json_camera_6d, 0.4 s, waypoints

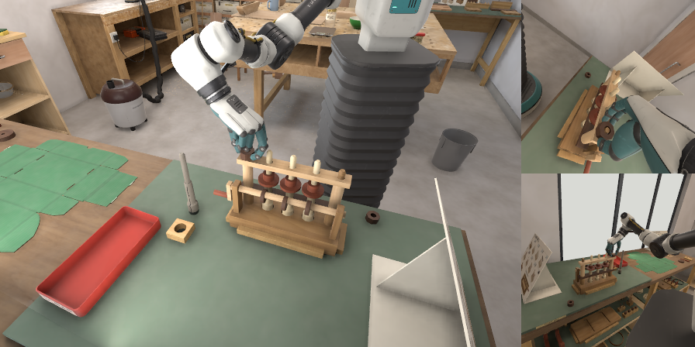R -32 -54 649, -1 76 65, 90 29 -33, 27, tips 15 26 124, 24 67 125, 6 68 125, -10 40 59, -21 40 54. Base. Camera 607, 1 -76 -65
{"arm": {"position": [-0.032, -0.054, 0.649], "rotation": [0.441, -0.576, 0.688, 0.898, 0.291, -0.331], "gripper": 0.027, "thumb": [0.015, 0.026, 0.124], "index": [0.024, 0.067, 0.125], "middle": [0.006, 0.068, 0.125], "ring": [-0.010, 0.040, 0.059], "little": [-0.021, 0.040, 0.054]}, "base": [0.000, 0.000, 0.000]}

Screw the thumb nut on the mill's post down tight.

{"arm": {"position": [-0.032, -0.055, 0.650], "rotation": [0.921, -0.246, 0.302, 0.390, 0.595, -0.703], "gripper": 0.012, "thumb": [0.017, 0.046, 0.119], "index": [0.022, 0.059, 0.123], "middle": [0.006, 0.057, 0.121], "ring": [-0.010, 0.041, 0.057], "little": [-0.021, 0.041, 0.052]}, "base": [0.000, 0.000, 0.000]}
